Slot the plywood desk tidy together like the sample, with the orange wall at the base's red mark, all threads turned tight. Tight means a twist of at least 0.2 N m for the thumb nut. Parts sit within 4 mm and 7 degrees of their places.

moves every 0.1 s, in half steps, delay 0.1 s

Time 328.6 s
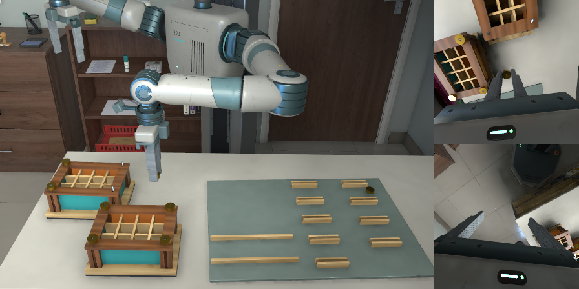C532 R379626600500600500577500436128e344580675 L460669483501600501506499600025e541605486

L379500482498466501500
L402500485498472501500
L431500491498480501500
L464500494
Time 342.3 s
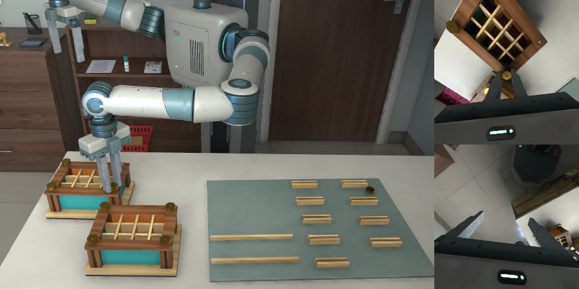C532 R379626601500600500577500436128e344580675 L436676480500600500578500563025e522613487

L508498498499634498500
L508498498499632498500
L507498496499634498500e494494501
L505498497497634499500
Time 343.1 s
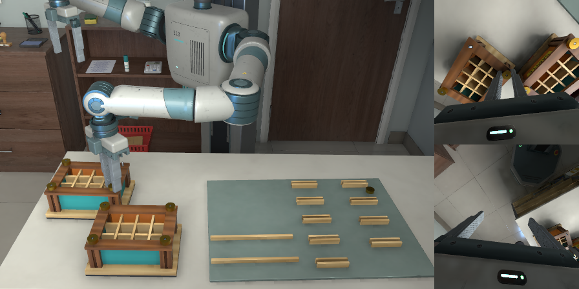C532 R379626601500600500577500436128e344580675 L437676480500600500557500418025e522613487

L502498499498556501500
L502498499498520501500
hold
hold
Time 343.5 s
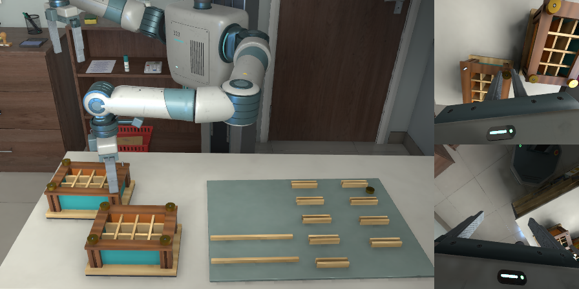C532 R379626601500600500577500436128e344580675 L437676480500600500525500403025e522613487

L502498499500500500510
L502498499500500500509
hold
hold
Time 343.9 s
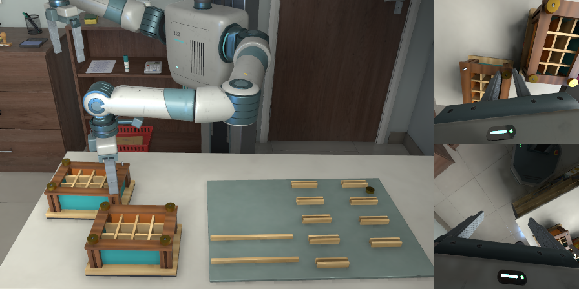C532 R379626600500600500577500436128e344580675 L437676479500600500525500403034e522613487

L501498502498498501500
L501498502498468501500
L501498502500424500500
L503498501500386500500
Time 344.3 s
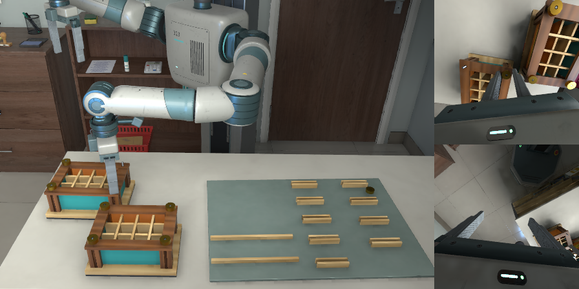C532 R379626601500600500577500436128e344580675 L437676479500600499542500409034e522613487

L503498501500370500500e491496501
L504498502500366500500
L502498503500366500500
L502500503500366500500
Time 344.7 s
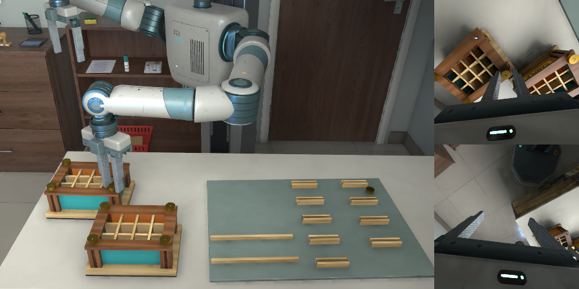C532 R379626601500600500577500436128e344579675 L437676480501600500597499478034e522612487

L501500502500368500500
L503498501500368500500
L503498501500366500500
Re501502495 L503498501500366500500e496496500
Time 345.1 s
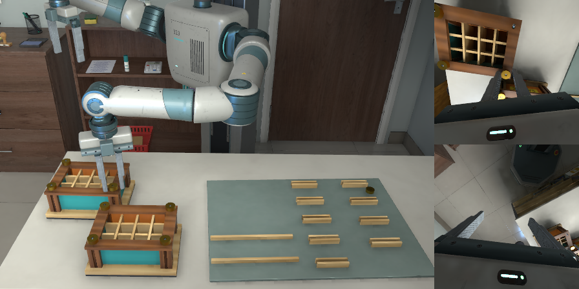C532 R379626601500600500577500436128e344579675 L437676479501600500588499547034e521613487

L501498502500366500500
L501498502498366501500
L501498502498366501500
L503498501498366501500
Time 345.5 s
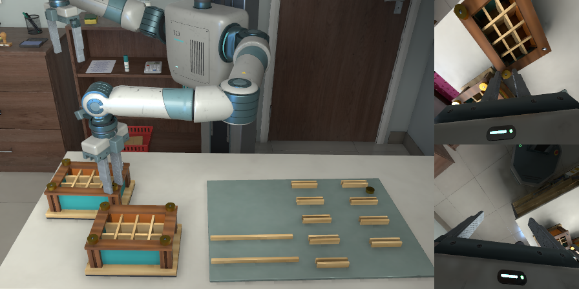C532 R379626601500600500577500436128e344580675 L437676480501600500515500599034e521612487

L503498501501366502500
L501498502501366502500
L501498502500366500500
L501498502500366500500e498496501
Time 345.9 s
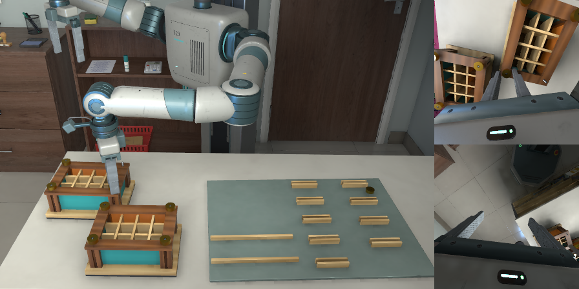C532 R379626601500600500577500436128e344580675 L437676480500600501446499584034e522613487

L501498502500366500500
L502498499500366500500
L502496499500366500500
L503498501500366500500
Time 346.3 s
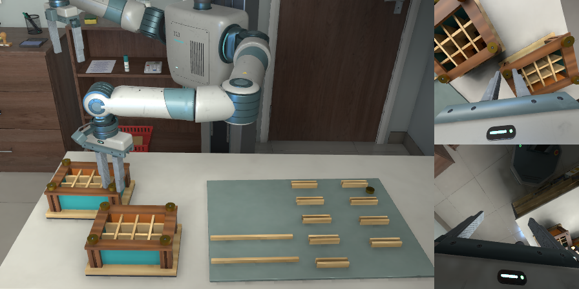C532 R379626601500600500577500436128e344580675 L437676479499600501402499518034e522612487

L501498502500368500500
L501498502500368500500
L501498502500366500500
L503498501500366500500
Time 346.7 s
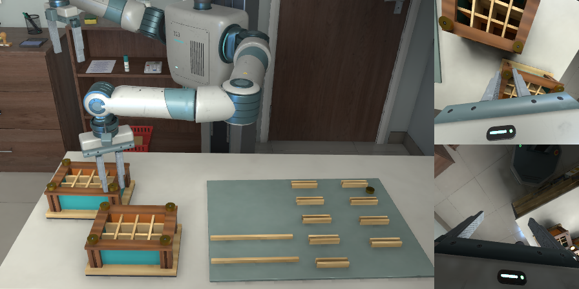C532 R379626601500600500577500436128e344580675 L437676479499600500426499432034e522612487

L503498501500368500500e496498500
L503498501500400500500
L501498502500444500500
hold
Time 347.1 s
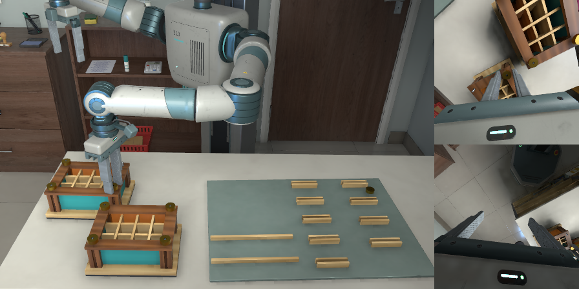C532 R379626601500600500577500436128e344580675 L437676479499600499471499404034e522612487

L501498502500494500466
L503498501
L503498501500500500500
hold
L503498501500502500500
L503498501500534500500
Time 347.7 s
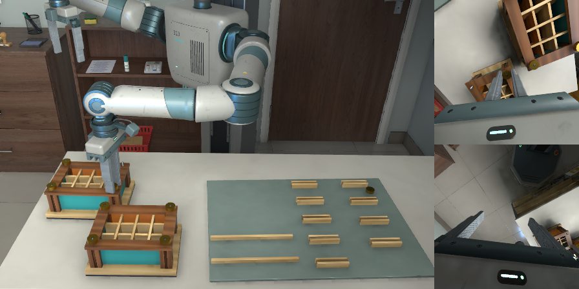C532 R379626601500600500577500436128e344580675 L437676479499600500473499404025e522612487

L503498501500578500500
L503498501500614500500
L502498503500628500500
L502498503500632500500
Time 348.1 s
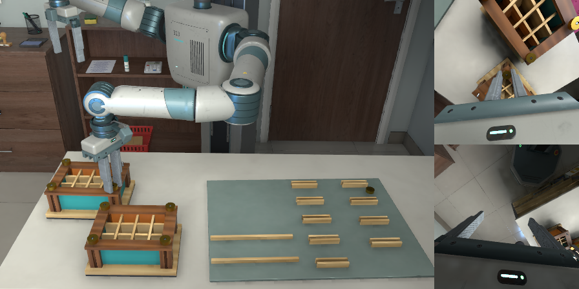C532 R379626601500600500577500436128e344580675 L437676479499600500425499434025e522612487

L502498503500634500500e491498501
L504498502500634500500
L505498504500634500500
L505498504500634500500
